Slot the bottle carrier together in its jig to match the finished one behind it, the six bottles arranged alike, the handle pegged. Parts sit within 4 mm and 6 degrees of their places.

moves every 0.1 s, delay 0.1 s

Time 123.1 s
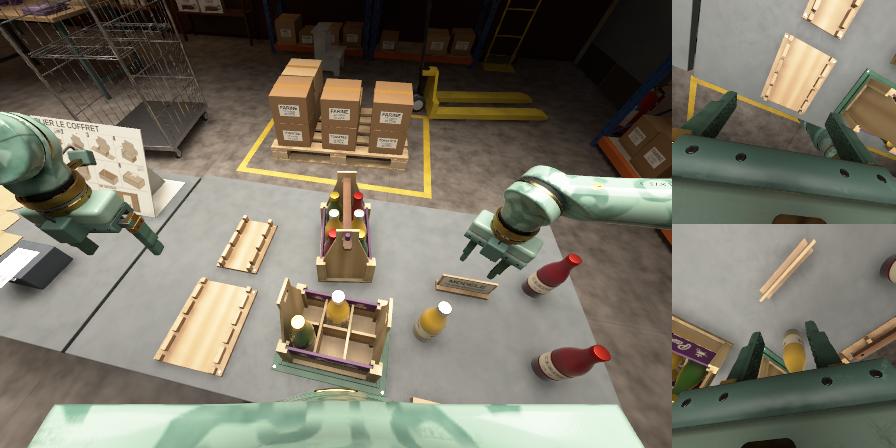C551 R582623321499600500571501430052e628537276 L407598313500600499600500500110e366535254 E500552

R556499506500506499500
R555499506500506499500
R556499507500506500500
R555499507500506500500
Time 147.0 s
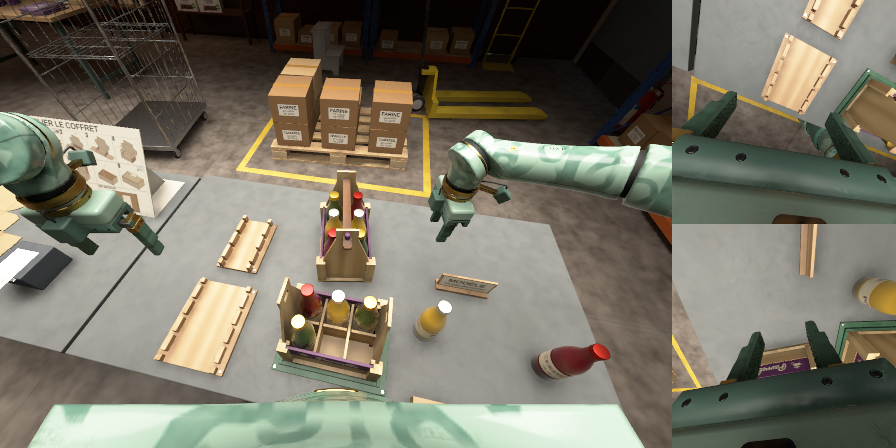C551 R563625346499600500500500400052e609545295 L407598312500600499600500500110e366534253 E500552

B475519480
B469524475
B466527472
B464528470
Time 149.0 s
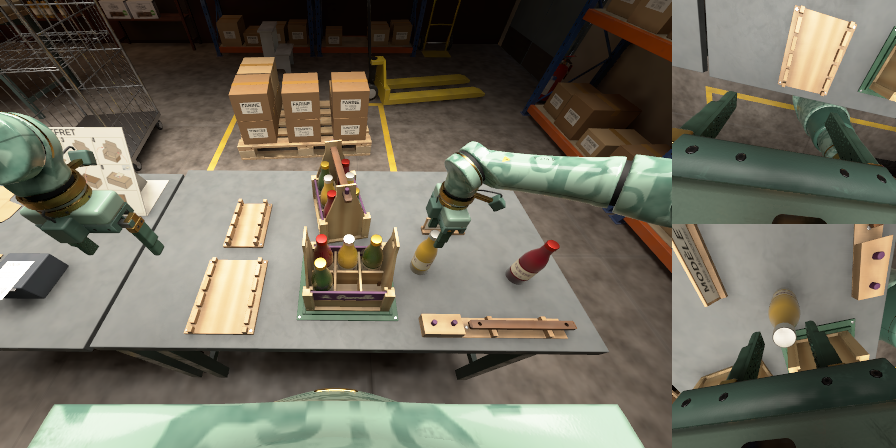C551 R564631346499600500500500400052e609548295 L407598313500600499600500500110e366534254 E500552

hold
hold
R501499500500500500460
R500499500500500500460
R500500500500500500460
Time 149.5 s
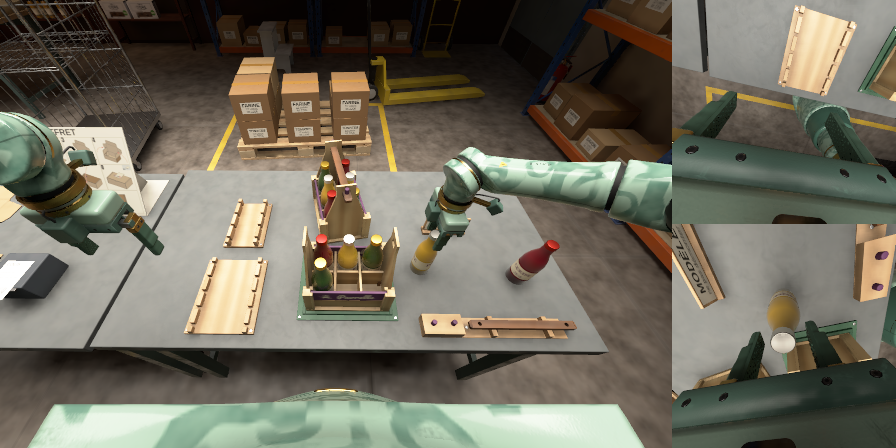C551 R564633346499600501500501400052e609549295 L407598313500600499600500500110e366534254 E500552

R500500500500500500473
hold
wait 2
R500500499
hold
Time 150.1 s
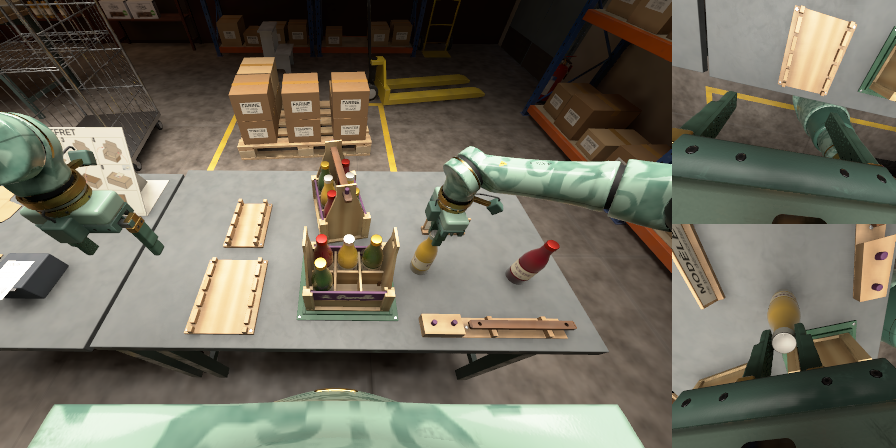C551 R564633346499600500499500400027e608549295 L407598313500600499600500500110e366534254 E500552

R500501499
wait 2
R500492499
R500481498
R500465497
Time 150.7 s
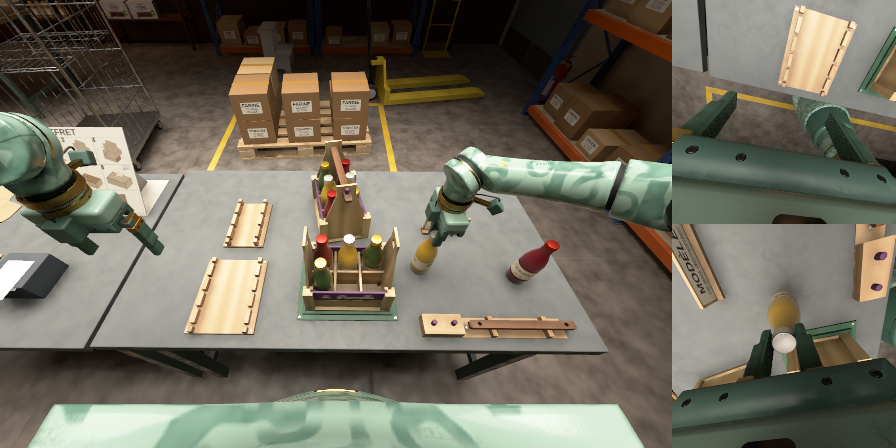C551 R564632346499600500499500400027e609549295 L407598313500600499600500500110e366534254 E500552

R499454492
R499449485
R498450476
R495459465
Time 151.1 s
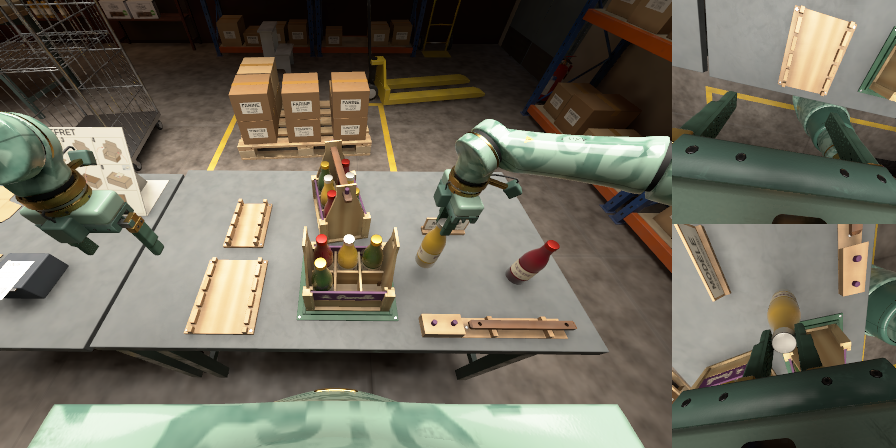C551 R564615342499600501500501400027e614540292 L407598313500600499600500500110e366534254 E500552

R492467455
R488478449
R482487448
R472494451
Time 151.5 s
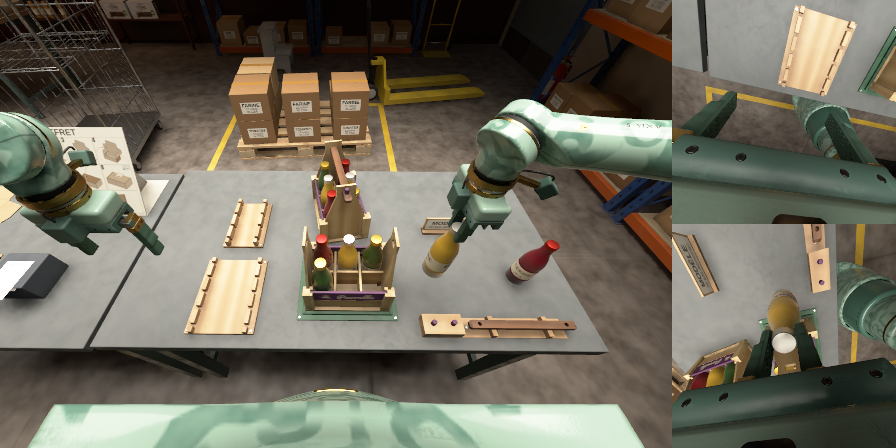C551 R561601325500600501500501400027e621533285 L407598313500600499600500500110e366534254 E500552

R463497458
R454498468
R449499480
R445499492
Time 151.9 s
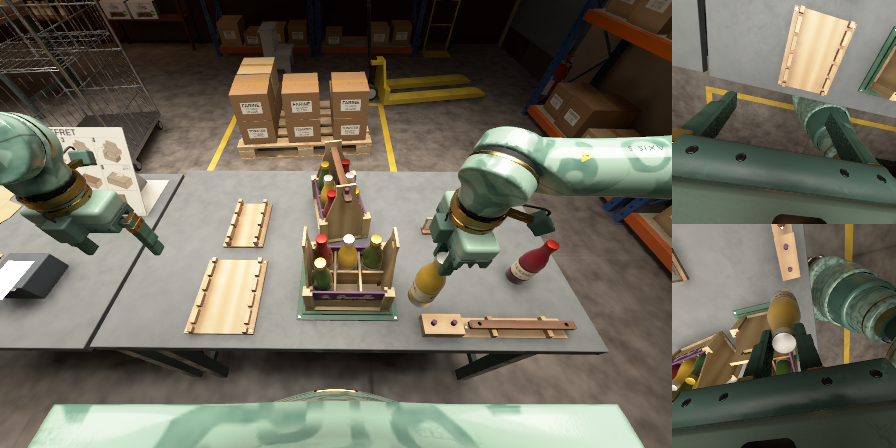C551 R549600309500600501500501400027e617534290 L407598313500600499600500500110e366534254 E500552

R445498503
R446498514
R450498524
R459500531
